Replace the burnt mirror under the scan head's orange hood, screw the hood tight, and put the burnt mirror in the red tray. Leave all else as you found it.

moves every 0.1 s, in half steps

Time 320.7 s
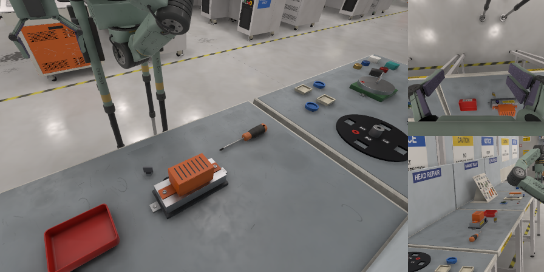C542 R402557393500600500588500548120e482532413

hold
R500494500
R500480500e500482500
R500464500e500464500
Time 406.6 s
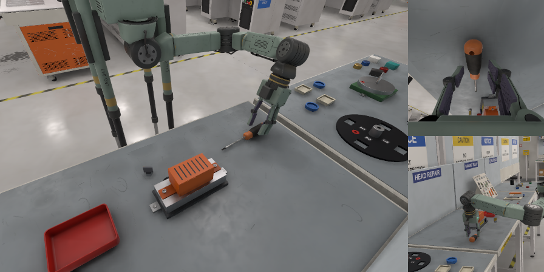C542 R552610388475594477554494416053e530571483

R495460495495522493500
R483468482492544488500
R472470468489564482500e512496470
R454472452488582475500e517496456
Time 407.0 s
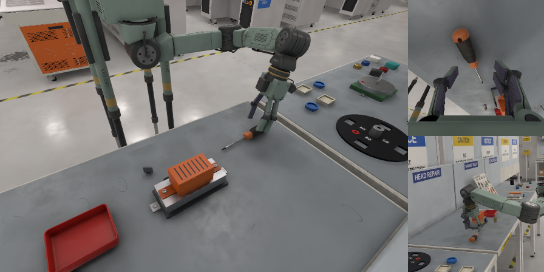C542 R548603384477595480521484403074e531569479

R441470438485596473500e522496441
R432470430487600473500e521490431
R425474424487602473500
R422478420488604475500e514460417
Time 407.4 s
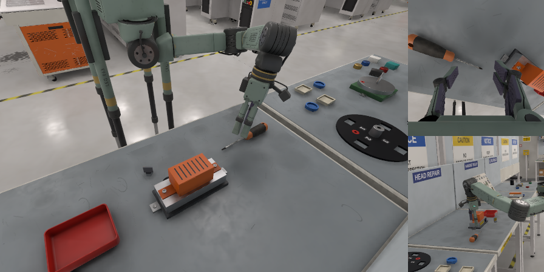C542 R533597369483597485450479416074e535567466

R422474418490606478500e510450416
R424478420492604478500
R424482420494604480500
R422484418495606483500e493460397
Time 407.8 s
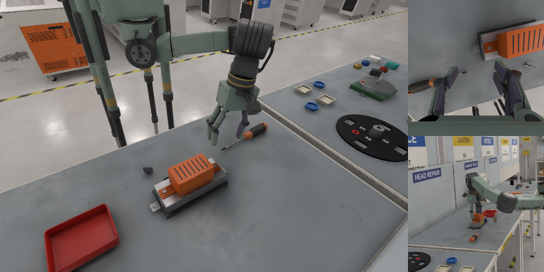C542 R517593353489599492404487475074e537559446

R424486420497606483500e485454397
R427488425499604485500e480464401
R430494428501606486500e474464403
R441500438500600488500e474476415
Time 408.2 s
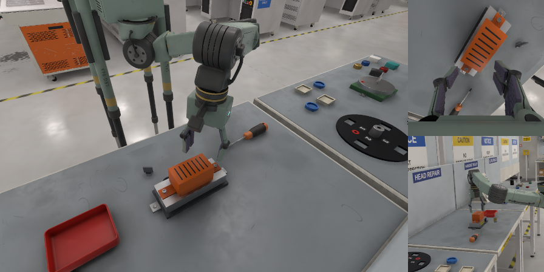C542 R503591337496600498412498547074e533550425

R451504450502592490500e477492430
R468508467503574494500
R482510478503554496500
R494508491500528498500
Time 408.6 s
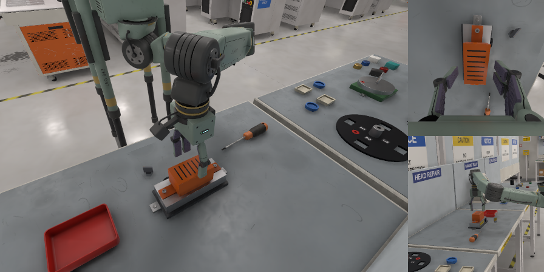C542 R497592331500600501443499582074e529550413

hold
R500500502498502500500
R500500500
R500500500500500500500
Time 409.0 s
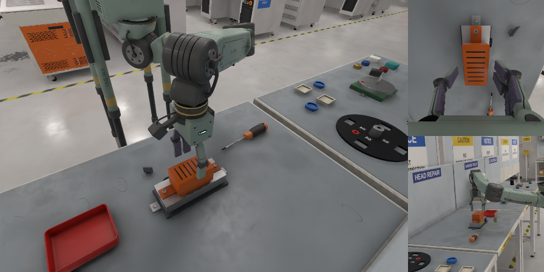C542 R497593331500600500445500584074e529550413

R500504500
R500526500
R500548500
R502552500
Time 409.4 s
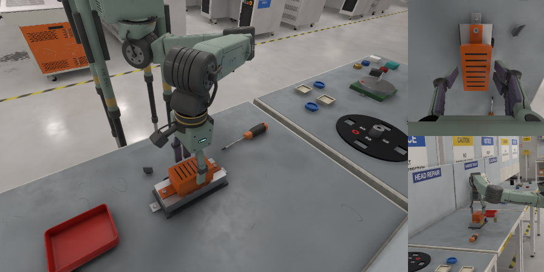C542 R497599331500600500445500584074e530553413

R500540500
R500524502
hold
hold
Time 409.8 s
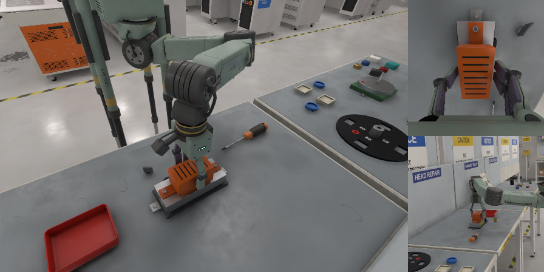C542 R497603331500600500445500583074e530555414

R500498500500500500476
hold
hold
hold
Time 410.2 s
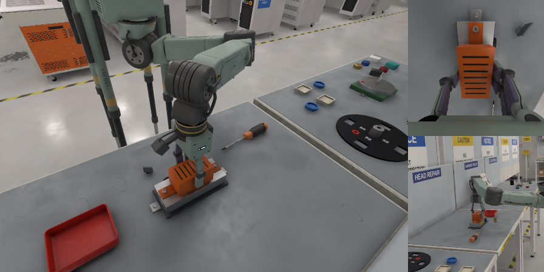C542 R497603331500600500445500584056e530555414

hold
hold
hold
hold
R500500500500500500490
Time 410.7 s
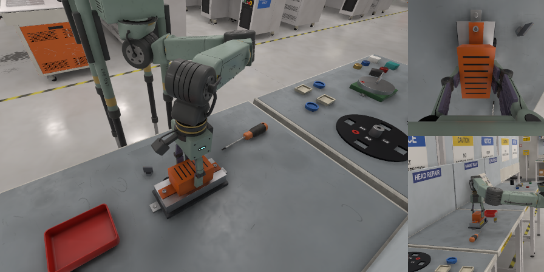C542 R497603331500600500445500584055e530555414

hold
hold
hold
hold
R500496500
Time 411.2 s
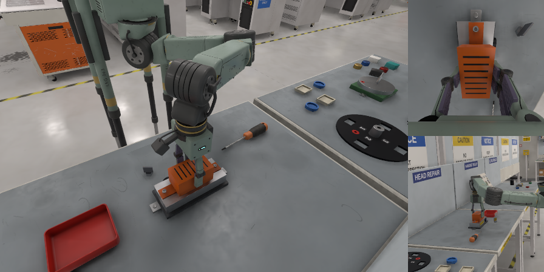C542 R497603331500600500445500584055e530555414

R500490500
R500490500
R500492500
hold
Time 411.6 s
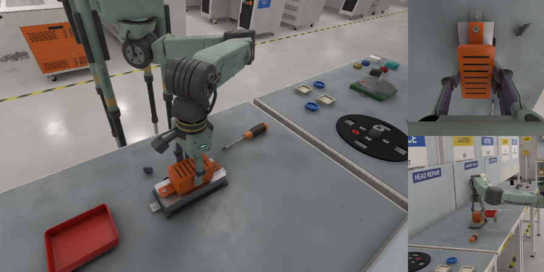C542 R497602331500600500445500584055e530555414

R500492500
R500476500
R500458500
R500444500
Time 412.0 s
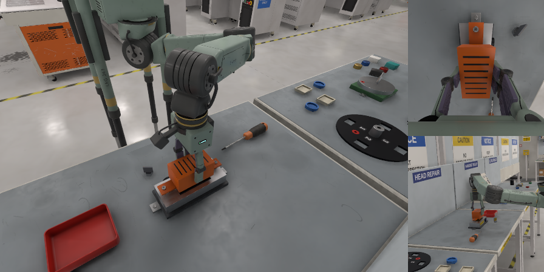C542 R497597331500600500445500583055e530552413

R500440500
R500458500
hold
hold
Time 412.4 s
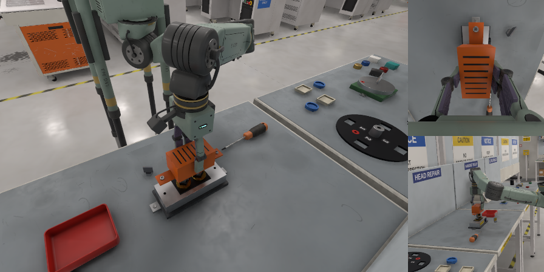C542 R497589331500600500445500584055e528548413

hold
hold
R510494481
R520494457
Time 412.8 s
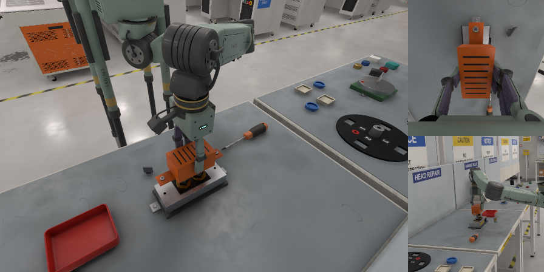C542 R497589330500600500445500584055e528548412

R533508425
R541528404
R546550397
R546564401
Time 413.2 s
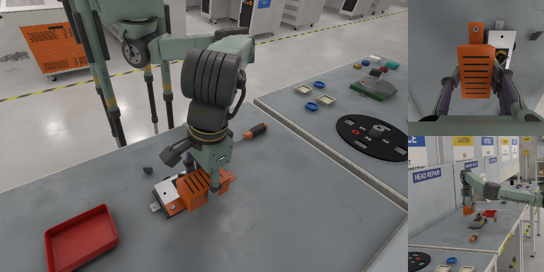C542 R505594312499600501445498584055e522551398

R533572425
R521570453
R510562478
R503550493
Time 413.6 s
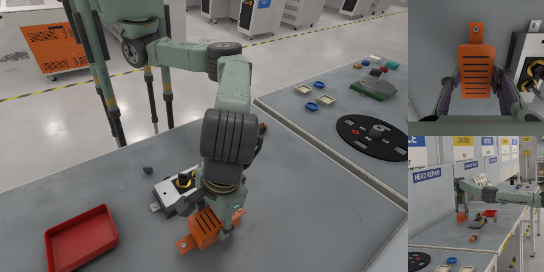C542 R510608301500600501445499583055e517558390

R500534500
R500524500500500500519
R500514500
hold
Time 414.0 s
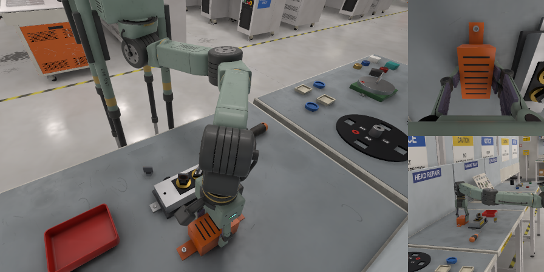C542 R510613301500600501445499584060e518561390

hold
hold
hold
hold
hold
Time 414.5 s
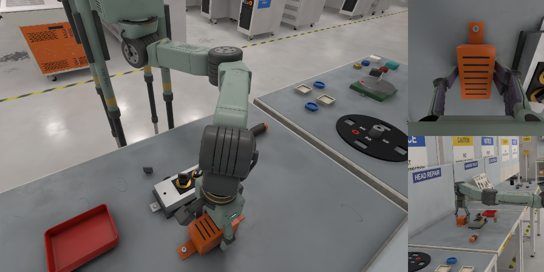C542 R510613301500600501445500583074e518561390

R500470500
R498442502500502500460
R492424511498510500460
R483430527500522500460
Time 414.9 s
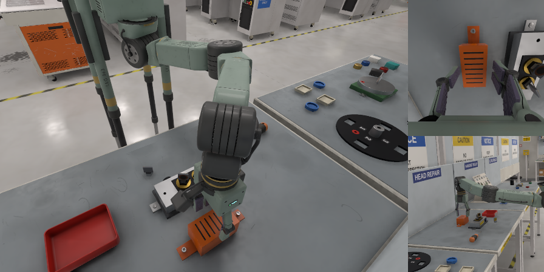C542 R509602302500600500449500586064e518556391

R463436554500538500460
R444444581500548500464
R435460595500554500500e535468570
R434478597502556500500e530470567
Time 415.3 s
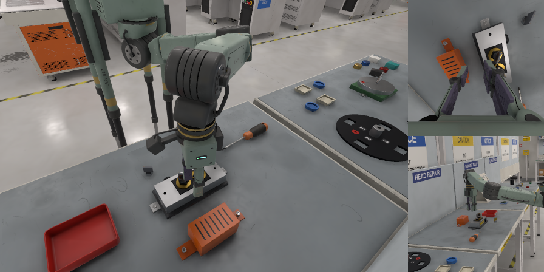C542 R498592319501600499480501598029e523549402

R449500574502548502500e523490549
R464512550502538502500e517506530
R483514525502520502500e508508512
hold
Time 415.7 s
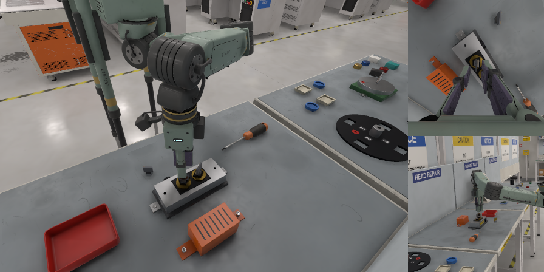C542 R492594328501600499503501600024e527548410

hold
hold
R500516500502500500500
R500530500502502500500
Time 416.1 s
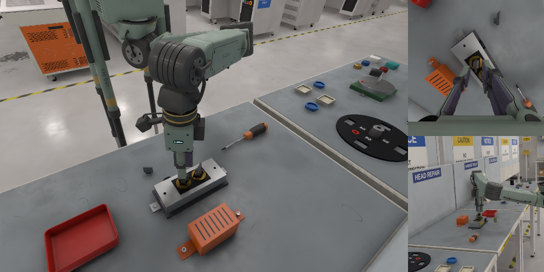C542 R492596328500600500503500600024e527549409

R500534500
R500526500
R500514500
hold
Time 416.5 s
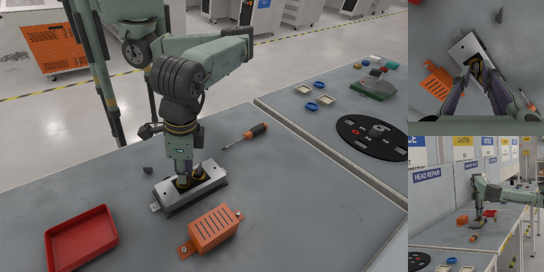C542 R492600328500600500503500600024e528551409

hold
R500500500500500500476
hold
hold
hold
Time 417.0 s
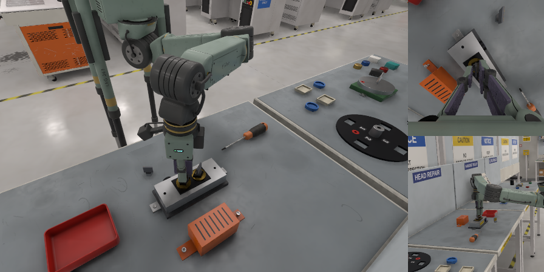C542 R492600328500600500503500600008e528552409

hold
hold
hold
hold
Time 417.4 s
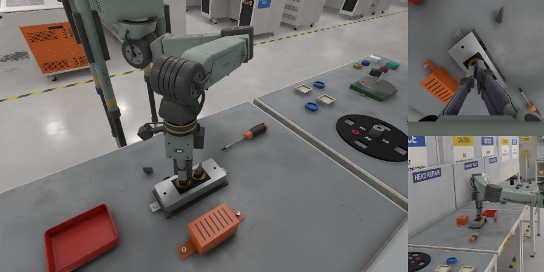C542 R492600328500600500503499600003e528552409

hold
hold
hold
hold
R500484500
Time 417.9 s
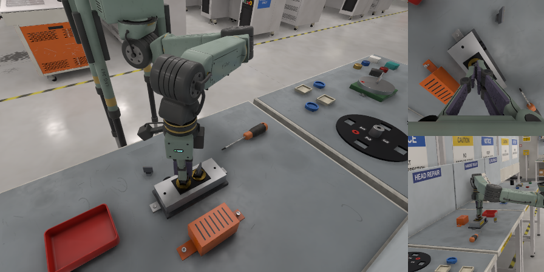C542 R492600328500600501503499600003e528552409

R500466500
R500446500
R496438497
R482450488
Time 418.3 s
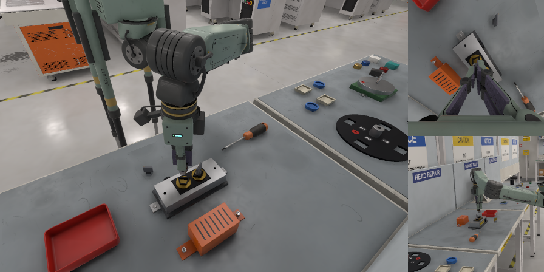C542 R491589327500600500503500600003e526547409

R460470476
R431490458
R409504446
R392516436498502500500
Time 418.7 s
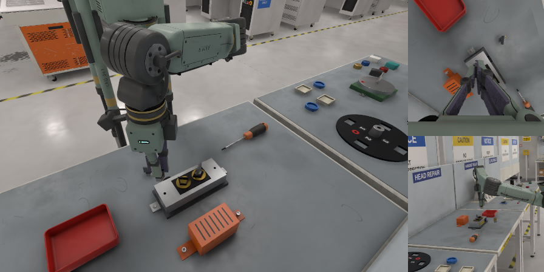C542 R476587318500600501503499600003e519544398

R390522436498502500500
R392526436
R392530436
R396538437
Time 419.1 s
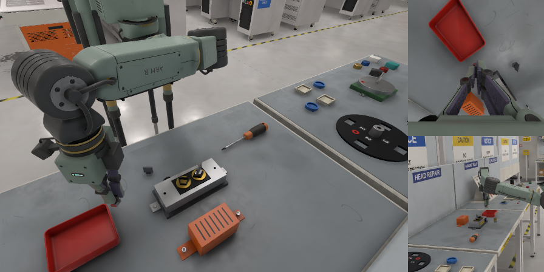C542 R454593305500600501504499600003e505545381

R401544442
R421544454
R449538470498502500500
R476524485
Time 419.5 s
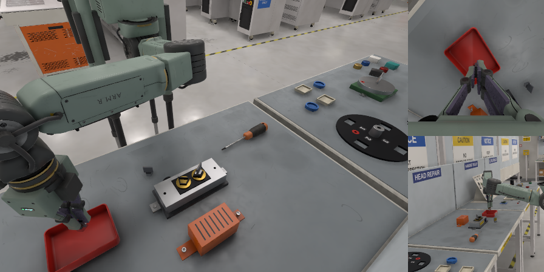C542 R440601297501600501505499600003e492550370

hold
hold
hold
hold
